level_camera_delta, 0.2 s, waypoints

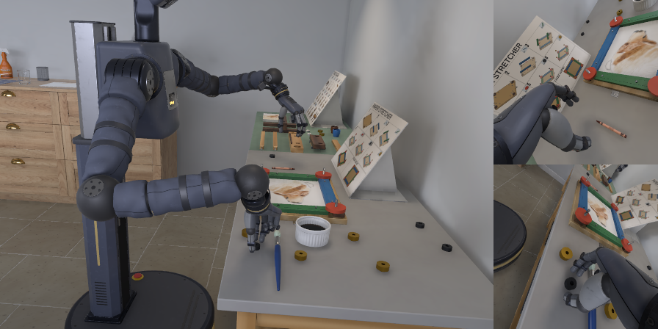R 43 482 878, 0 100 0, 32 0 95, 38, tips 15 20 125, 24 73 125, 7 74 125, -10 40 66, -21 39 60. L 183 347 1512, 0 100 0, -78 0 63, 68, tips 15 -5 125, 24 -89 125, 7 -88 126, -10 -40 66, -21 -40 59. Base. Camera 501, 1 31 95, 100 -4 0

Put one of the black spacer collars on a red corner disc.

R500506500500499500499t500500500i500500500m500500500r500500500l500500500 L500500500500500500499t500500500i500500500m499500500r500500500l500500500 B500500500
